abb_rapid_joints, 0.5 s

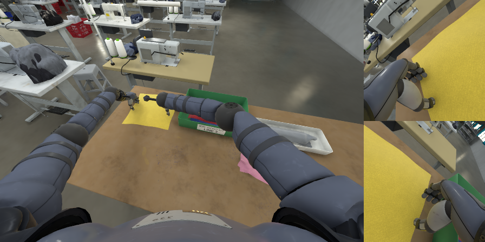R joints 73 -8 -98 47 40 -65 84, 666 75 41, 4 -1 -100, 98 -21 4, 51, tips 15 14 124, 21 80 125, 4 80 125, -13 81 122, -27 82 109. L joints 58 28 -53 38 66 -42 -13, 738 328 16, 3 -1 -100, -98 21 -3, 52, tips 15 -13 125, 21 -80 126, 4 -81 125, -13 -81 122, -27 -82 109. Torso joints 716. Base. Head 0 52. Camera 124 -1 621, 62 0 -79, 0 -100 0
T_ROB_R: MoveAbsJ [72.6,-8.4,-97.9,46.7,40.2,-65.2,84.2], vmax, fine, tool0;
T_ROB_R: g_MoveTo 51.4;
T_ROB_R: Set_thumb [15.0,13.7,124.2];
T_ROB_R: Set_index [21.2,80.1,124.9];
T_ROB_R: Set_middle [3.8,80.0,125.3];
T_ROB_R: Set_ring [-12.6,80.6,121.7];
T_ROB_R: Set_little [-27.2,82.3,109.3];
T_ROB_L: MoveAbsJ [58.3,28.5,-53.0,38.3,65.6,-42.0,-12.7], vmax, fine, tool0;
T_ROB_L: g_MoveTo 52.1;
T_ROB_L: Set_thumb [14.7,-13.2,124.7];
T_ROB_L: Set_index [20.9,-80.0,125.7];
T_ROB_L: Set_middle [3.9,-80.5,125.4];
T_ROB_L: Set_ring [-12.6,-80.6,121.6];
T_ROB_L: Set_little [-27.0,-82.2,109.3];
Set_torso [716.2];
Set_base [0.0,0.0,0.0];
Set_head [-0.1,52.1];

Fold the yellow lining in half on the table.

T_ROB_R: MoveAbsJ [72.6,-8.7,-97.8,46.1,40.3,-65.0,83.9], vmax, fine, tool0;
T_ROB_R: g_MoveTo 51.7;
T_ROB_R: Set_thumb [15.1,13.9,124.2];
T_ROB_R: Set_index [21.2,79.9,124.9];
T_ROB_R: Set_middle [3.8,80.1,125.3];
T_ROB_R: Set_ring [-12.6,80.5,121.7];
T_ROB_R: Set_little [-27.3,82.4,109.3];
T_ROB_L: MoveAbsJ [58.0,28.5,-52.8,38.0,65.9,-41.7,-13.4], vmax, fine, tool0;
T_ROB_L: g_MoveTo 54.7;
T_ROB_L: Set_thumb [13.5,-11.3,124.2];
T_ROB_L: Set_index [20.9,-79.8,125.7];
T_ROB_L: Set_middle [3.9,-80.7,125.4];
T_ROB_L: Set_ring [-12.5,-80.8,121.6];
T_ROB_L: Set_little [-27.1,-81.9,109.2];
